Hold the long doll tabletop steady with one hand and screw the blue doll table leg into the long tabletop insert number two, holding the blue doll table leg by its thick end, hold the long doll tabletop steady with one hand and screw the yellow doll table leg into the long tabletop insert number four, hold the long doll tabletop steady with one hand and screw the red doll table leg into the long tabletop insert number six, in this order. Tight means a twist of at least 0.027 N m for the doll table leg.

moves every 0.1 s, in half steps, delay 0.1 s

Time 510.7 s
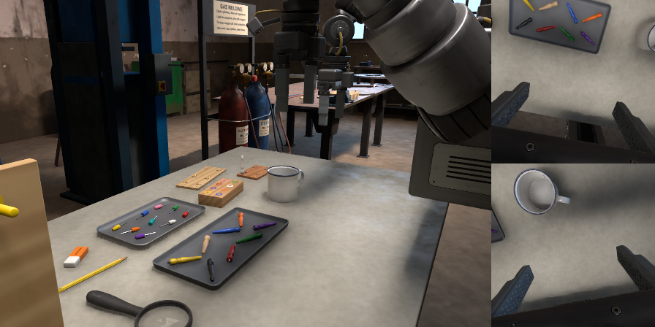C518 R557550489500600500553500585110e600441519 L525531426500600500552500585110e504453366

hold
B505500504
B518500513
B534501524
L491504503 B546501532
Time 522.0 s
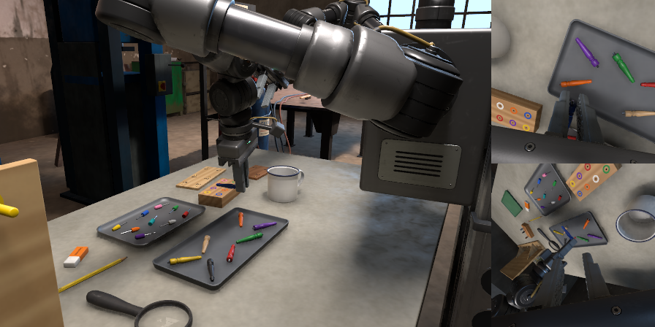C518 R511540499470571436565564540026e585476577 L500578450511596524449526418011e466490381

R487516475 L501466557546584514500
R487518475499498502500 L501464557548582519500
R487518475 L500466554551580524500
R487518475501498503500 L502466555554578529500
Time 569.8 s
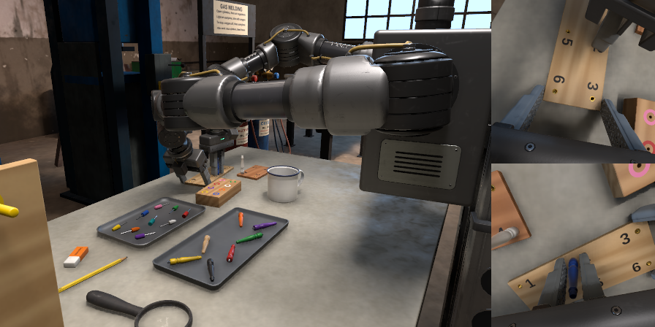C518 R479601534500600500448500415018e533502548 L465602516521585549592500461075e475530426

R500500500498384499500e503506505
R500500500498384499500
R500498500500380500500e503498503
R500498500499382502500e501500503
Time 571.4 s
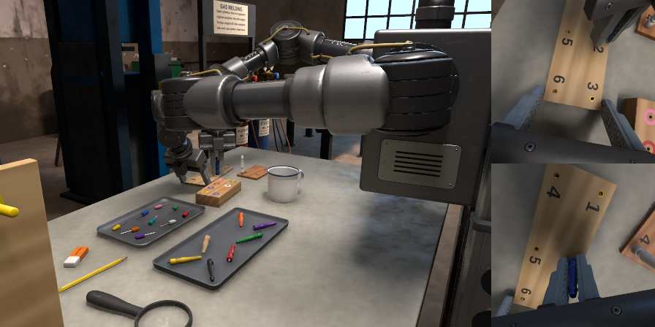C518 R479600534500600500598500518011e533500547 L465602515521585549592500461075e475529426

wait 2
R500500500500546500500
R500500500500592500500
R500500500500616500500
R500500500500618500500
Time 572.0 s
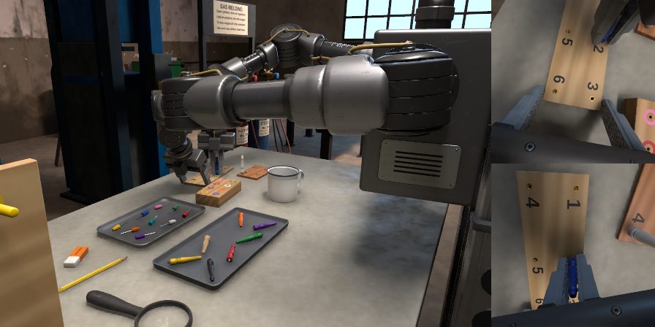C518 R479601534500600500597500477011e533503548 L465602516521585549592500461075e475529426

R500500500500618500500
R500500500500618500500
R500500500500618500500
R500500500500616500500e504512508
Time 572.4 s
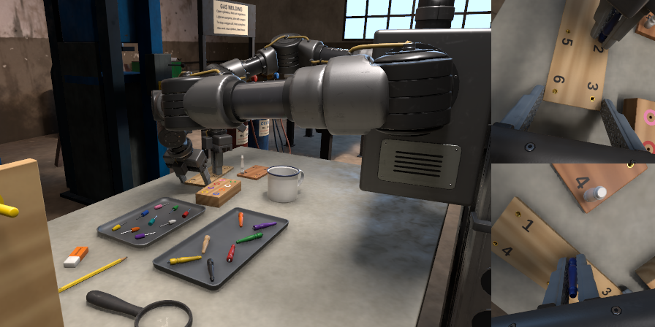C518 R479601534500600500539500408011e534510551 L465602516521585549592500461075e475529426

R500500500500618500500e501504503
R500500500500618500500e500500500
R501500498500616500500e500500500
R500500500500616500500e500500500
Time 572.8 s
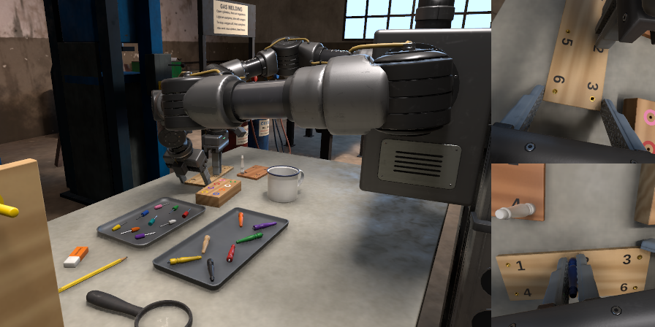C518 R479601534500600500458500409011e534510551 L465602516521585549592500461075e475529426

R500500500500618500500e500500500
R500500500500618500500e500500500
R500500500500616500500e499496497
R500500500500616500500e500500500
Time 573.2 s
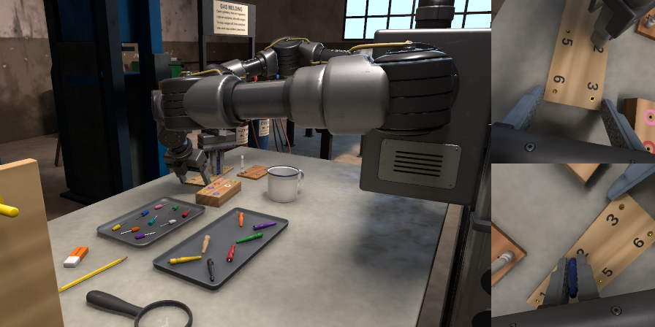C518 R479601534500600500408500461011e534510551 L465602516521585549592500461075e475529426

R500500500500616500500e500500500
R500500500500618500500e500500500
R500500500500620500500e500502500
R501500498500618500500e499498497
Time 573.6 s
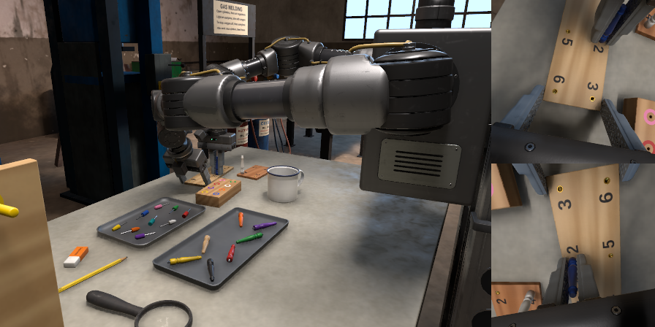C518 R479601534500600500409500542012e534510551 L465602515521585549592500460075e475529426

R501500498500616500500
R500500500500618500500e501502503
R501500503500618500500e501502503
R500500500500618500500e500498500
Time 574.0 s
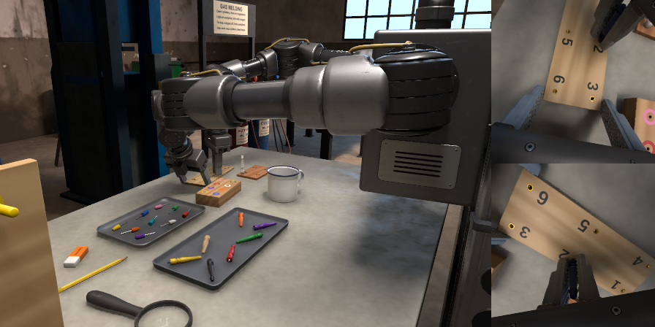C518 R479601534500600500470500595012e534511551 L465602516521585549592500460075e475529426

R500500500500618500500
R498500499500608500500e500500500
R500500500498570499500
R502500501500530500500
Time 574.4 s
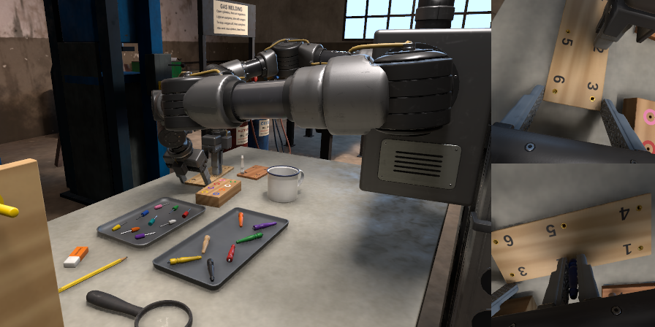C518 R479601534500600500549500587012e534511551 L465602515521585549592500460075e475529426

R501500498500506500500
R500500500
hold
R500500500500500500509 L500500500500498500513
hold
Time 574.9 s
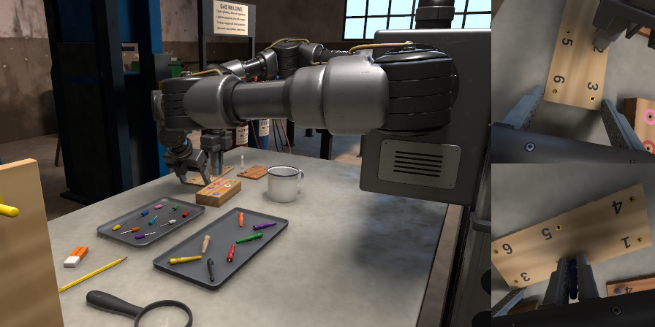C518 R479601534500600500551500586011e534511551 L465602515521585549592500460075e475529426

hold
hold
hold
hold
R500492500 L500492500
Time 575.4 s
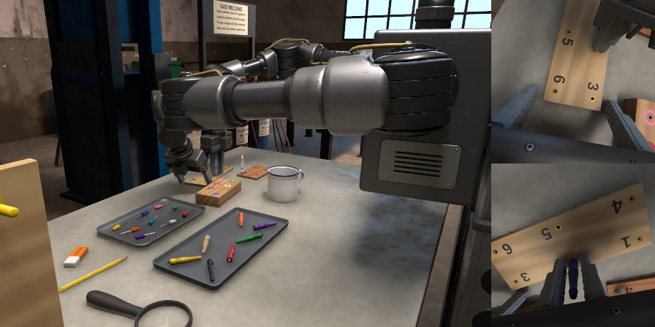C518 R479601534500600500551500586020e534511551 L465602516521585549592500461088e475530426

R500480500 L500480500
R501456498 L500458500
R503432499e506442495 L500434500
R502410501500498500506e511420493 L501412498
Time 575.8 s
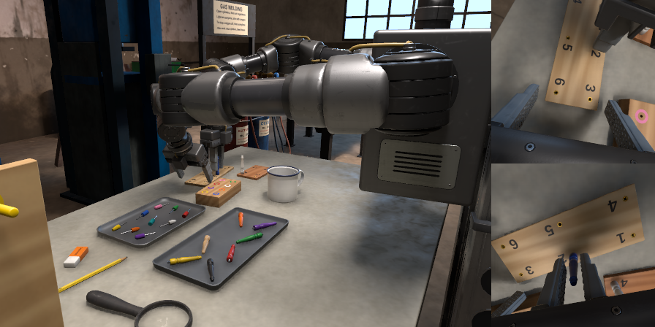C518 R479593534500600500551500586020e535505551 L465594516521585549592500461088e474525425

R503394499500494500500e514416490 L501396496
R506396500497480501500e521420494 L502396486497504501460
R513412500495460503500 L502412467496508505460
R520434502492434506500 L504438440493512508460
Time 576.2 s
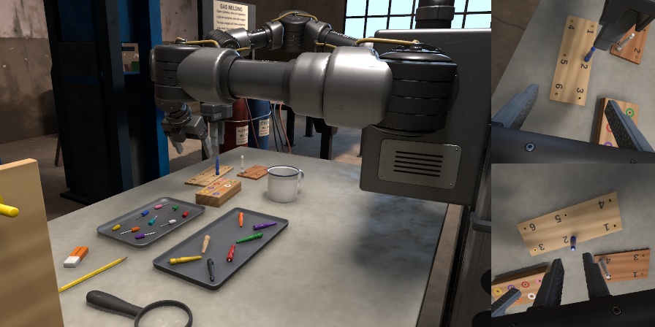C518 R480574534499600499542501591026e538492550 L465576514520585548591501459088e473515423

R527456500491412508500 L504468413492516512500
R531470501490398512500e548466534 L505488390490520513460
R534476500491390516500e553470538 L506500374489522515460
R535478501492388520500e557474539 L508504368486524517500e474474402
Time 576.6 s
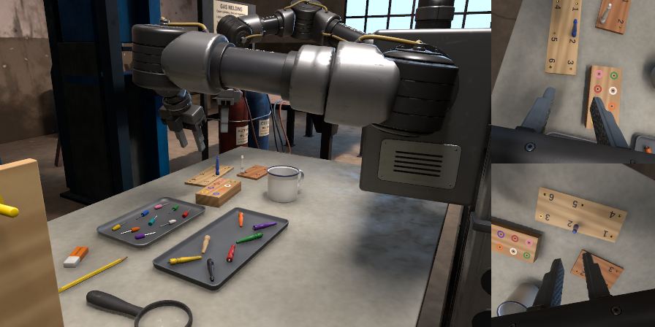C518 R486566535496599491481508598026e546483556 L466569495517590541586506449048e467508410

R537478501493386523500e558478537 L508508366486526519500e482458402
R537478503494388525500e556480534 L510508367485526516500e489460408
R535478502495388528500e557482532 L508508366485526514500e494462410
R535478501499388531500e558484529 L507508364483528514500e500458412
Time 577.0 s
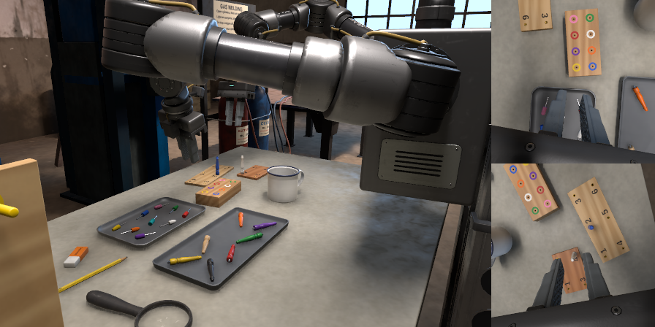C518 R493561535490598480416503554026e558478563 L468571468512595529575511435019e463501389

R535478501500388534500e559484527 L507506364484528512500e506462414
R535478501501392538500 L508506366484528512500e512460416
R537478501500392540500e560506536 L508506366484528512500e515460417
R537476501503392543500 L508506366484528512500e521462419
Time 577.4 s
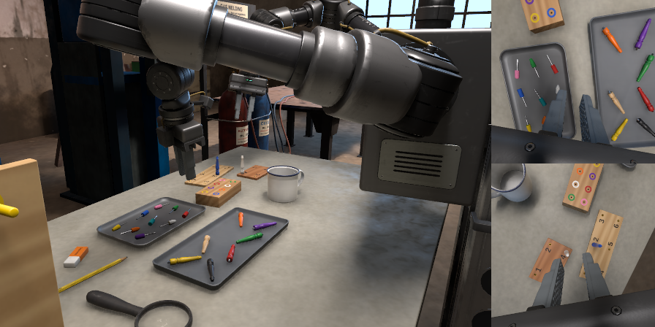C518 R501556535485594469408475469026e573475571 L470572437506599516558509419019e466491367

R535478502505394545500 L508506368482526509500e524464422
R535478502506396548500e558516530 L506512374482524509500e523478427
R535476501507398550500 L505522389485522508500e517498438
R535478502509398553500 L504540413488518505500
